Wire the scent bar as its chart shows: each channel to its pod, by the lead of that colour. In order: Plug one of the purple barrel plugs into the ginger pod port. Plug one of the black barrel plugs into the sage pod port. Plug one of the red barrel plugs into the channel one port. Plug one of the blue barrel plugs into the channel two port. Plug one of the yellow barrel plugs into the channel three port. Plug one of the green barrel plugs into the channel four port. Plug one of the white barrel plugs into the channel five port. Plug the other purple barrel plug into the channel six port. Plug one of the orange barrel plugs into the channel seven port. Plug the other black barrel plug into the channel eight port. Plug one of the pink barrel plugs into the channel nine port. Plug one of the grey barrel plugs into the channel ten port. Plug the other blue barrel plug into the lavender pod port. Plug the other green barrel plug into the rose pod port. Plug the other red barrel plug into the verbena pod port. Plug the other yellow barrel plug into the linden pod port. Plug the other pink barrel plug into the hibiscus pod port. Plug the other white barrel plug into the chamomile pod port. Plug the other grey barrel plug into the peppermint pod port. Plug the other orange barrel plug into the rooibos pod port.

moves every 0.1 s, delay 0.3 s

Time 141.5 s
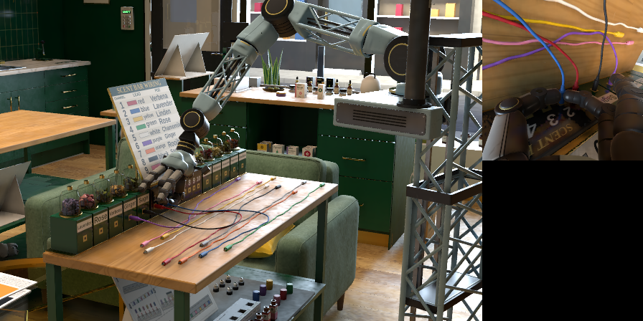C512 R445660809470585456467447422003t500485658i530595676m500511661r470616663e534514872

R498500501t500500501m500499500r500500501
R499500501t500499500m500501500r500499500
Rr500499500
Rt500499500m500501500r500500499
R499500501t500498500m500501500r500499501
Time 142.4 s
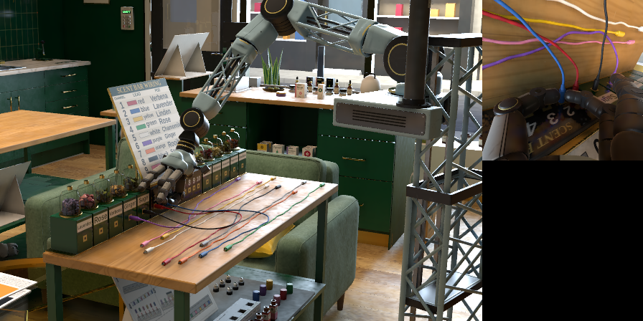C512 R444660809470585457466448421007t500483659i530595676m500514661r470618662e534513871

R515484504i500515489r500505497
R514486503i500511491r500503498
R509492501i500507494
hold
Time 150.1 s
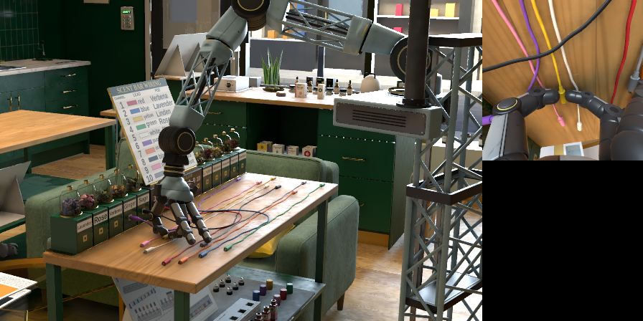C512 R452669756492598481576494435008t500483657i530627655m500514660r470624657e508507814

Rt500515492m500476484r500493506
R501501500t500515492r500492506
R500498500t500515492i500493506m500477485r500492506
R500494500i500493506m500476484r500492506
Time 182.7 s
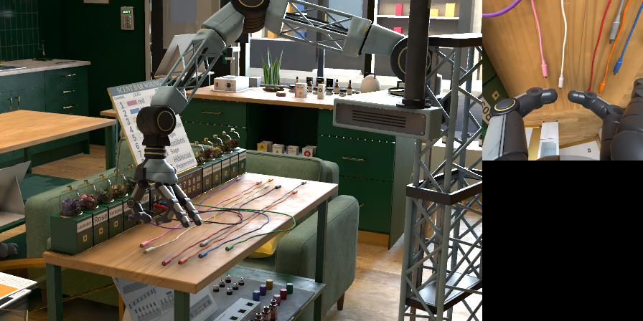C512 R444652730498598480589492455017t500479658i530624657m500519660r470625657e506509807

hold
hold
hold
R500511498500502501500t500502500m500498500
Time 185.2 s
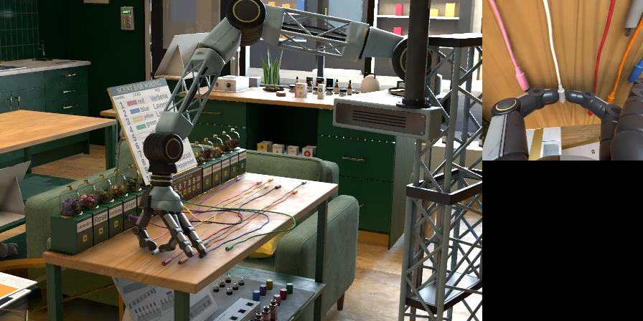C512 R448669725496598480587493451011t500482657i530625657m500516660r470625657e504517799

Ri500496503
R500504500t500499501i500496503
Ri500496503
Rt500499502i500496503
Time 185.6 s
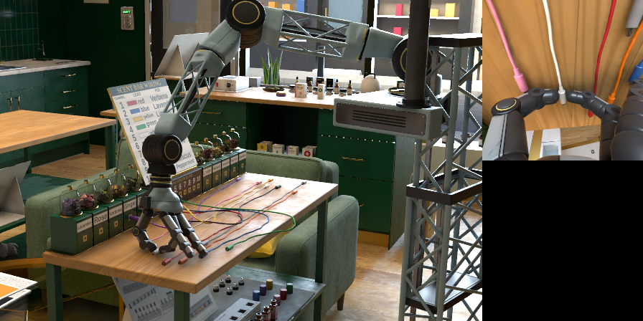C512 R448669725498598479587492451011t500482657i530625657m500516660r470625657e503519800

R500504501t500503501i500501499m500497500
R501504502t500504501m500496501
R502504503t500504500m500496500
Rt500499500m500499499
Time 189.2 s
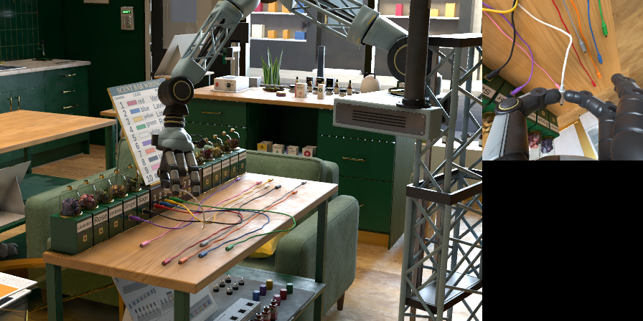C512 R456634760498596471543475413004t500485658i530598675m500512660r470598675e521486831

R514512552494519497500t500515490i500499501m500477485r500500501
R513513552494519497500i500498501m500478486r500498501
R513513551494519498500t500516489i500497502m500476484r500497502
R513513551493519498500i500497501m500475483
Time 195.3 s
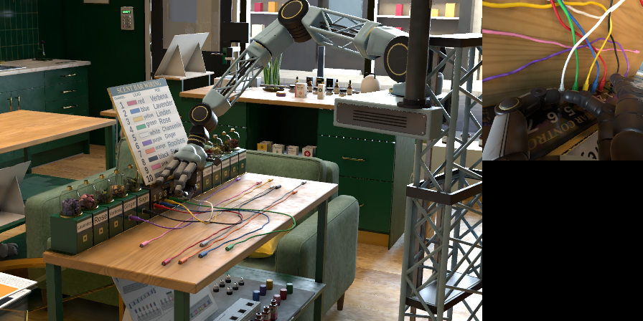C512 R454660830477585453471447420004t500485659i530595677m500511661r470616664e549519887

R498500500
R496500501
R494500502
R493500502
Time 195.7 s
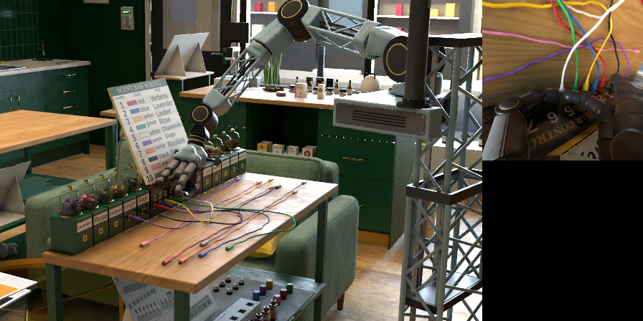C512 R455660830476585453471448420003t500485659i530595677m500511661r470616664e549518887

hold
R494500501
R495500501
hold
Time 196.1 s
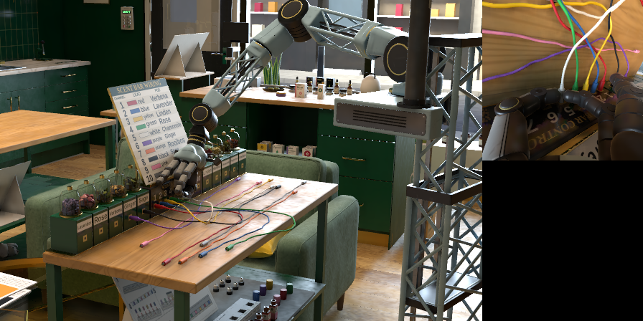C512 R454660830477585453471447420003t500485659i530595677m500511661r470616664e549519887

hold
R496500501t500509494m500486492r500496503
R497500500t500500499m500499500r500499500
Rt500499500m500501500r500499500
Rt500499500r500500501
Rt500499500m500502500r500499501
R498499501t500498500m500502500r500498502
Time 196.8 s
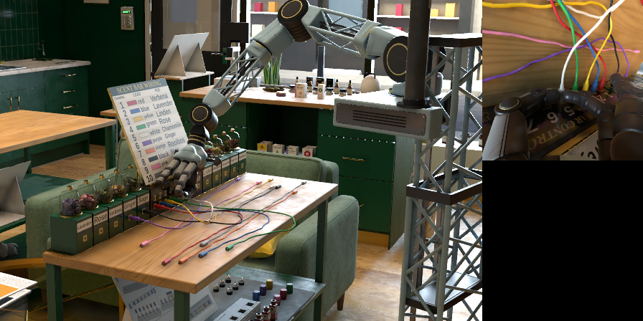C512 R454660830477585453471448420004t500484659i530595677m500511661r470617664e549519887

R499496503t500495500i500502499m500505500r500499501
R502492504t500494499i500516491m500507499r500503498
R506487506t500496499i500520488m500505499r500506495
R510484507i500519488
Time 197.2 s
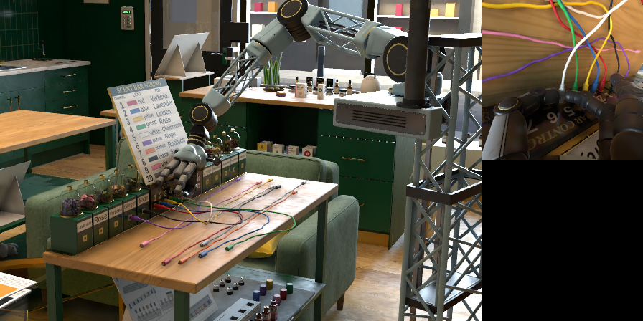C512 R455659830477585453470448420008t500483659i530595677m500513661r470616664e549518886

R513484506t500500499i500514490r500505495
R513485504i500510492
R509491502i500507494r500505496
hold
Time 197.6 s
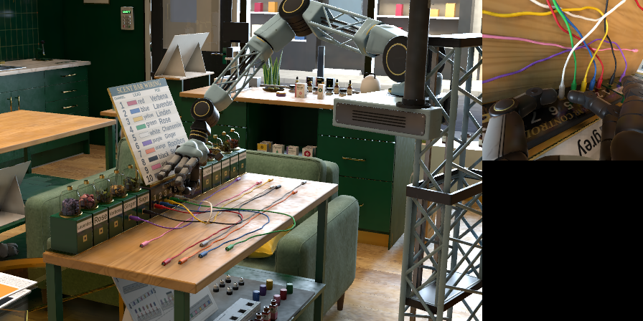C512 R457654832477586454468449420017t500478658i530615664m500519660r470620662e552512887

Rr500505496
Rr500502498
Ri500501499
R505497502500501500500r500501499
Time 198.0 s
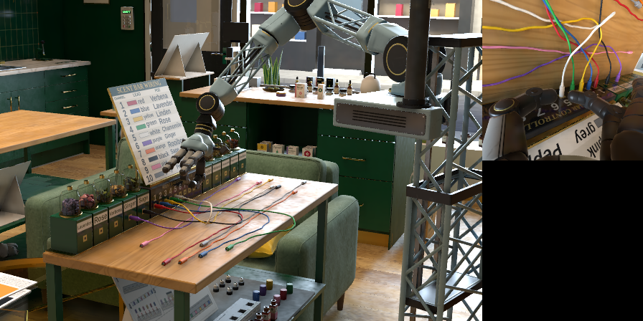C512 R460651833477586454468449420017t500478657i530623658m500519660r470623658e554509888

R514493506501502499500
R523490514503503497500e509473496
R530488523505505495500
R533490531506508492500
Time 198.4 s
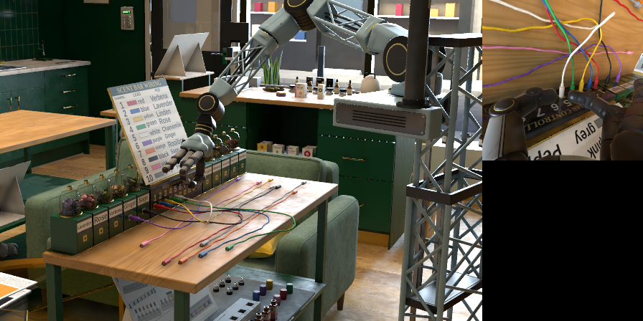C512 R461651834477586454467449421017t500478657i530624657m500519660r470623659e555507888

R535492537507510490500
R534495541508510489500
R533497544508510489500
R532498545507510488500
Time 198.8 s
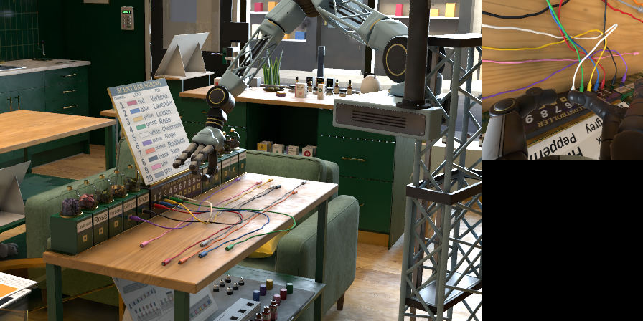C512 R472647842479590461459456420017t500478657i530624657m500519660r470623658e559496886

R532499546506510488500
R531499546506510488500
R533500544506510488500
R533500544506510487500
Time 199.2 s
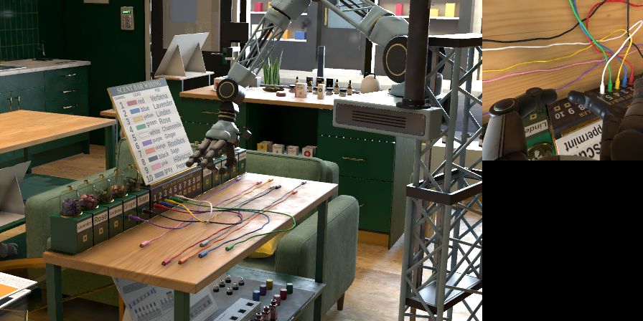C512 R487646861489596473440472425017t500479657i530624657m500519660r470623658e561483880

R534500544505510487500
R532500546504510487500
R532500546504510487500
R530500547504510486500
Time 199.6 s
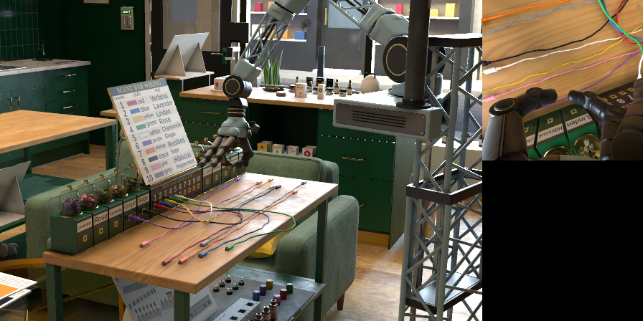C512 R500646879502598481427488433017t500479657i530624657m500519660r470623658e561480878

R529500547503510486500
R529500547502510487500
R530501547502510487500
R526500544501509488500
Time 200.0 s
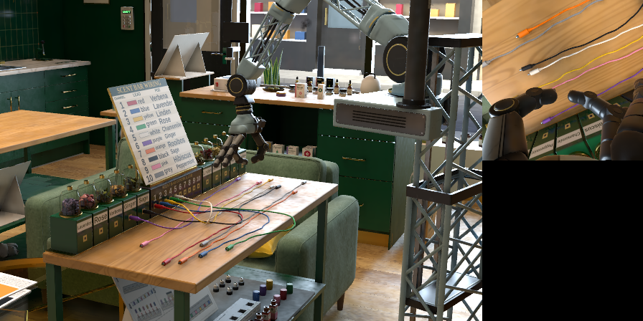C512 R513645898516597484417505444017t500479657i530624657m500519660r470623658e560483879

R520499538501507490500
R515498533501504493500
R511498526501502496500
R507499517500501498500
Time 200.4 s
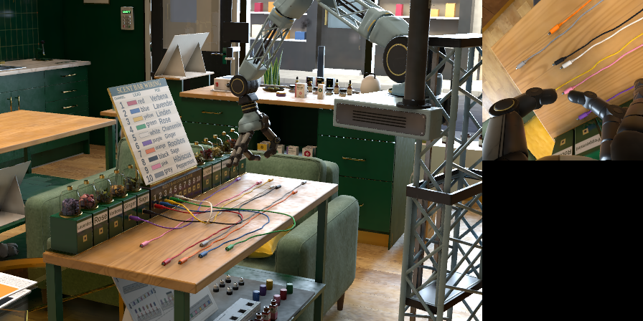C512 R525645916530594482413519455017t500479657i530624657m500519660r470623658e560490883

R503499508
hold
R500500500
hold
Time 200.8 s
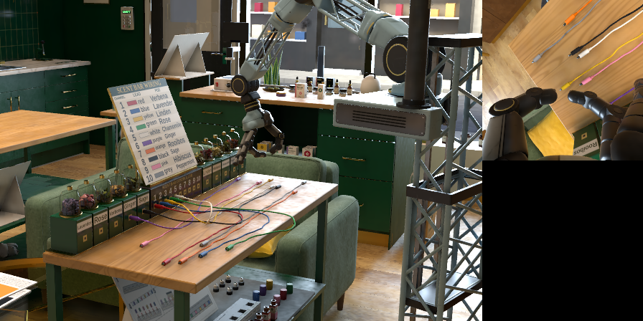C512 R528645925534592482412524458017t500479657i530624657m500519660r470623658e560493886

R499502500
R496509502
R492519504501500500500
R491528504
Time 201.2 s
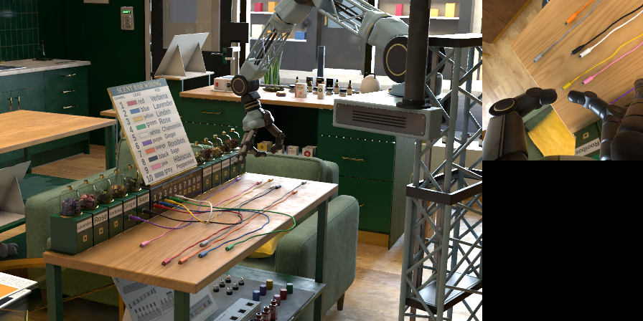C512 R529645925534592481412524458017t500479657i530624657m500519660r470623658e560493886

R493530503
R496526502
R498519501
R499510500r500502498
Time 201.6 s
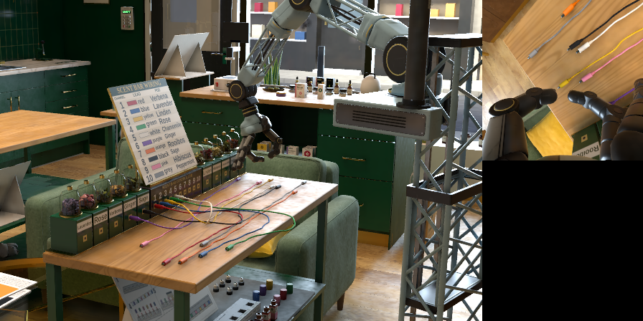C512 R526653927534592482412524459017t500479657i530624657m500519660r470623658e557502888

R500503500r500503497
R502499499
R505499497r500504496
R508500496
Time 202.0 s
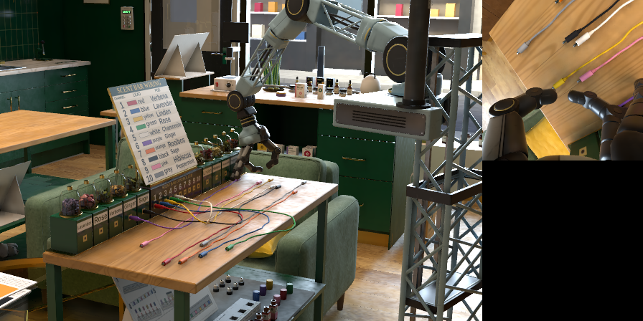C512 R525660927534592482412524458017t500479657i530624657m500519660r470622660e556507888

R510500495
R512500495
R514500494
R517500493
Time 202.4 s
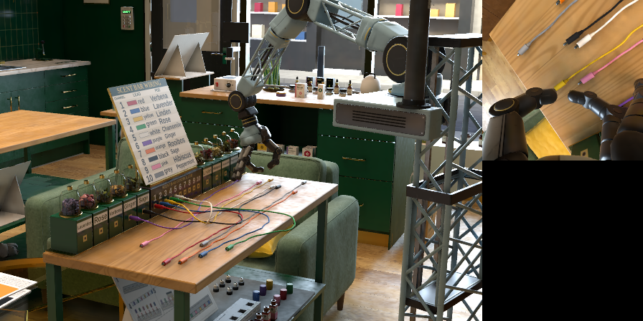C512 R527660926534592482412524458017t500479657i530624657m500519660r470622659e556505888

R518500492r500503497
R519499492
R520500491r500504496
R520500491
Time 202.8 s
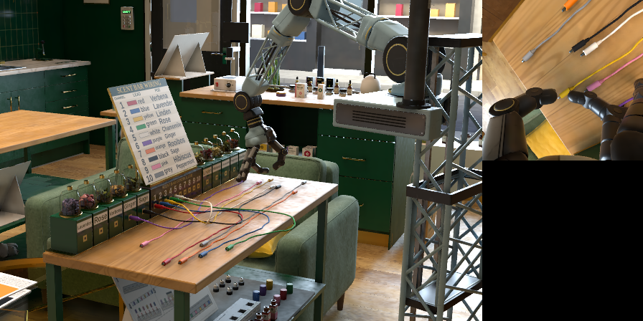C512 R533660923534592482412524458017t500479657i530624657m500519660r470622659e559501888

R519500491r500503497
R512498494
R505496497
R500489500r500503497
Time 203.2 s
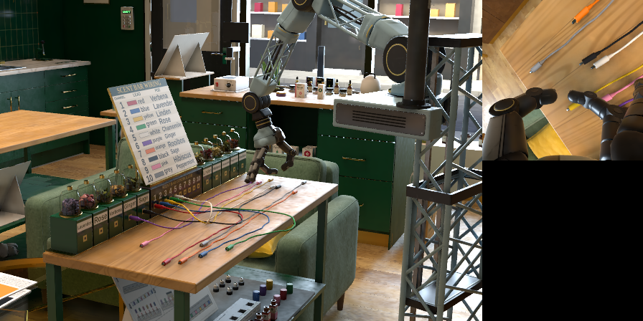C512 R540660920534592482412524459017t500479657i530624657m500519660r470622659e561498888

R499484500
R500487500
hold
hold
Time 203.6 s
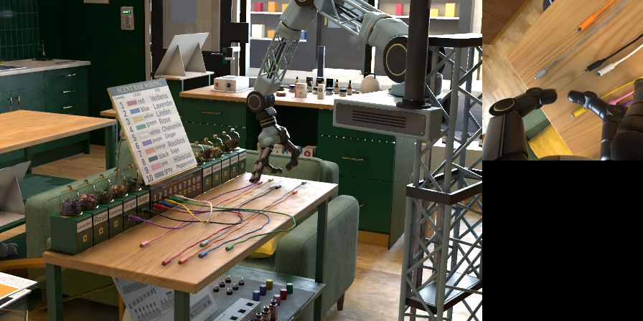C512 R543658919534592482412524458017t500479657i530624657m500519660r470621660e562495888

Rr500503497
hold
R497499495501503500500
R492499487502508500500r500503497
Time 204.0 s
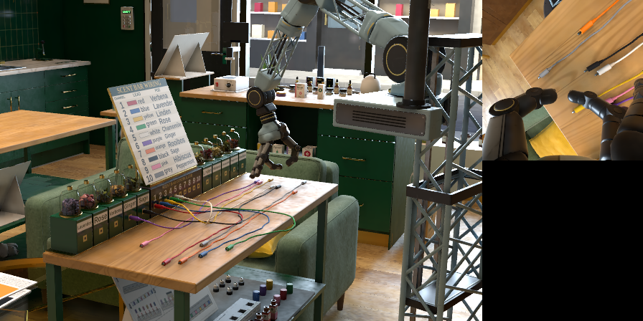C512 R543655919534592482412524458017t500479657i530624657m500519660r470621660e563492887

R488499479502514500500
R486499476503517501500r500503497
R486499476503519501500r500503497
R487498476504519501500r500503497
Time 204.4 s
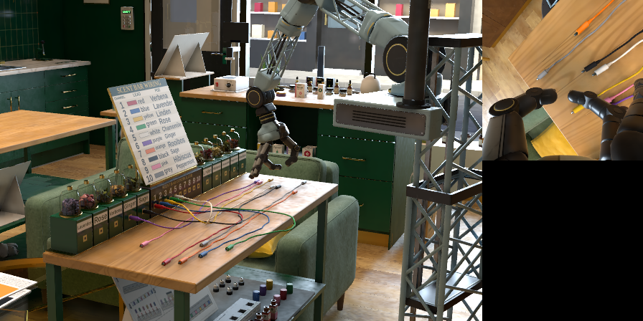C512 R541655916533593481410525465017t500479657i530624657m500519660r470619662e561491885

R487498476503519500500r500507494
R486498476503519500500
R486499476503519499500r500507493
R487499475503519499500r500503497
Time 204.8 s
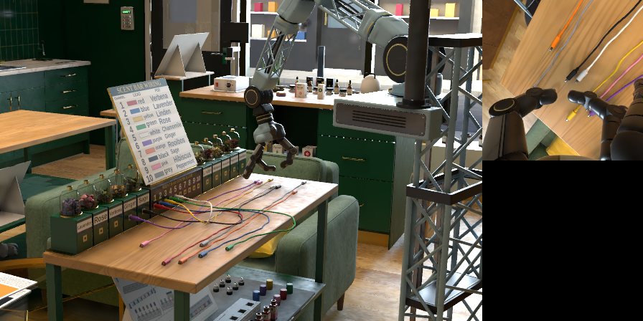C512 R536654906527594479404525491017t500479657i530624657m500519660r470617663e558487881

R486499475503519499500r500502498
R486499476504519499500r500503498
R486499477504519499500r500504496
R487499476503519499500r500502498
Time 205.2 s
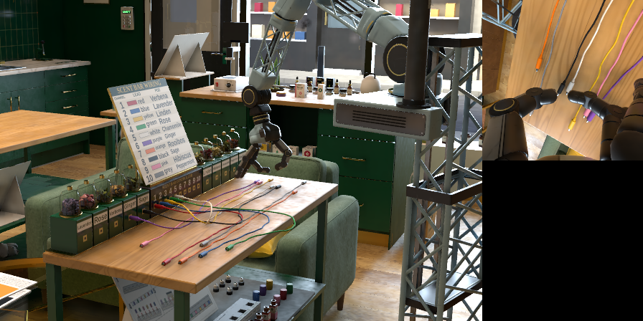C512 R530654896522595476405526518017t500479657i530624657m500519660r470622659e554485876

R486499476502519499500
R487499475502519498500
R486499475503519498500
R486498475503519497500
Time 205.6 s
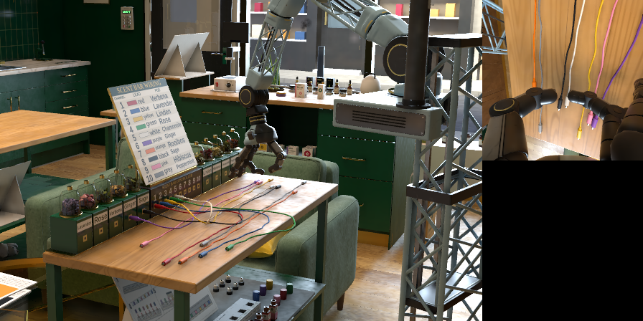C512 R525653888518596476413526541017t500479657i530624657m500519660r470625657e551482871

R486498476502519497500
R486499476502519498500
R486500476502519498500
R486501475501519497500
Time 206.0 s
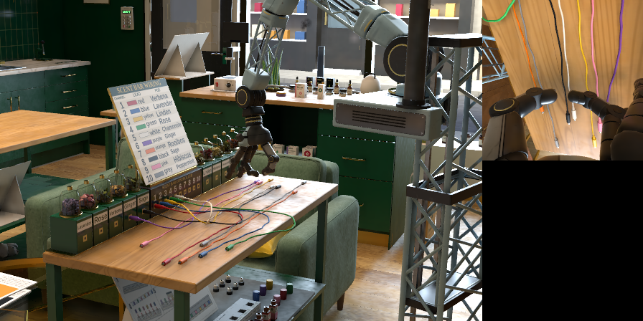C512 R519653876514596476431527567017t500479657i530624657m500519660r470625657e544480862

R487506477501519497500
R488514479501517497500
R491519484501512498500
R495519491500507499500
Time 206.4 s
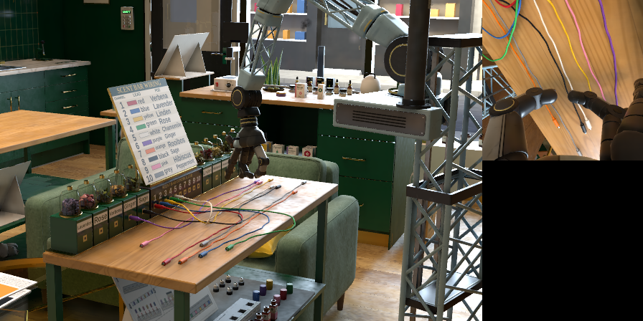C512 R513653867511596475452528583017t500479657i530624657m500519660r470625657e539479856

R498514497500503500500
hold
R500501500
hold
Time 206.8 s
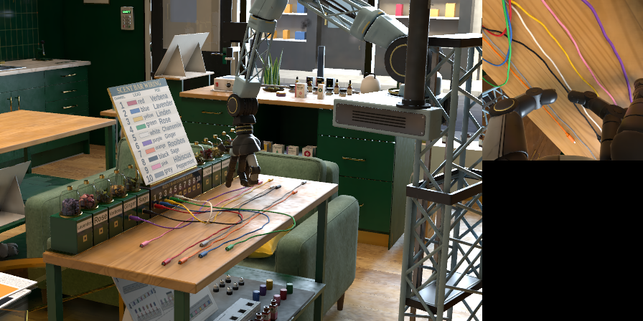C512 R510660861510596474467528590017t500479657i530624657m500519660r470625657e535485855

hold
R504500504
R507500508
R511500511
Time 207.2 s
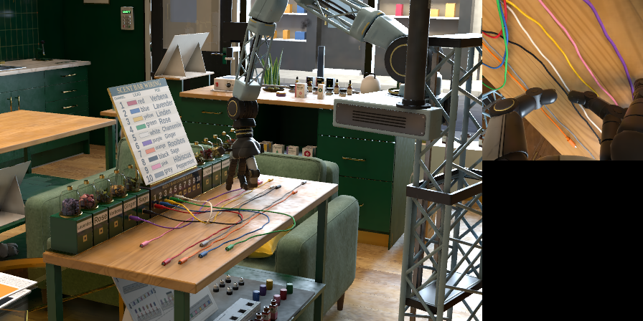C512 R510661861510596474467528590017t500479657i530624657m500519660r470625657e535485855

R514500512
R517500514
R518499516
R518499518
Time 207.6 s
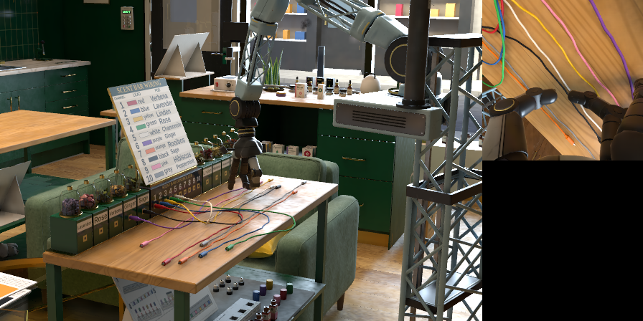C512 R513661864510596474467528590017t500479657i530624657m500519660r470625657e537485858

R518500519
R519500520500497500500
R520500522500494500500
R521500525500490500500
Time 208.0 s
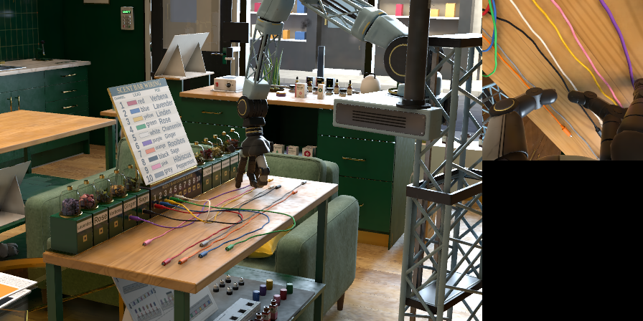C512 R520661871510596474466528590017t500479657i530624657m500519660r470625657e541485863

R522500526500487499500
R521500526500485499500
R519500524500485499500
R515500518500486500500
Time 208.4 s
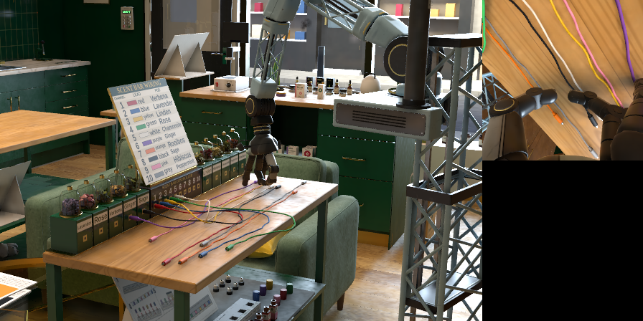C512 R528661880512596475457528586017t500479657i530624657m500519660r470625657e545485868

R512500511500486500500
R512500509501485500500r500499501
R514500511501483499500
R515500513500482499500
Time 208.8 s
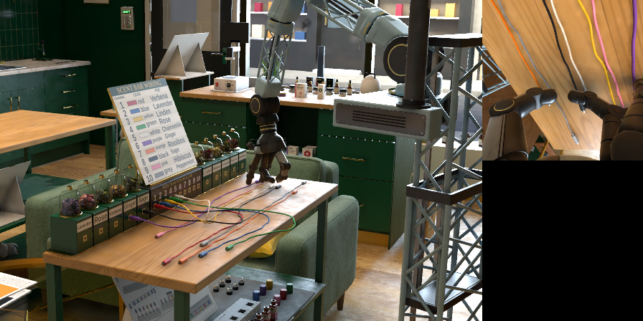C512 R535661889517596478441528576017t500479657i530624657m500519660r470625657e548486871

R515500515500482499500r500500499
R514500516500482500500r500501499e500501501
R512500517500482500500
R511500517500482500500
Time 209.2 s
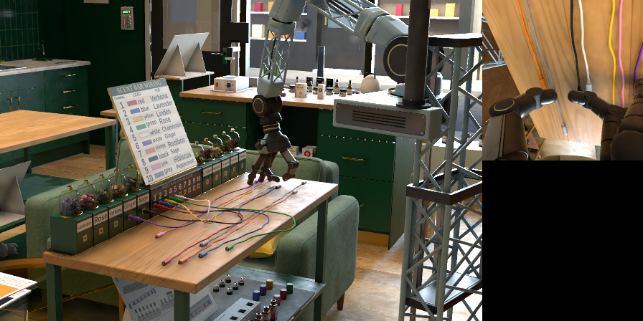C512 R540661892521596482426528562017t500479657i530625657m500519660r470624658e548486871

R510500518500482499500
R509500519501482499500
R507500520501482500500
R506500521501482500500
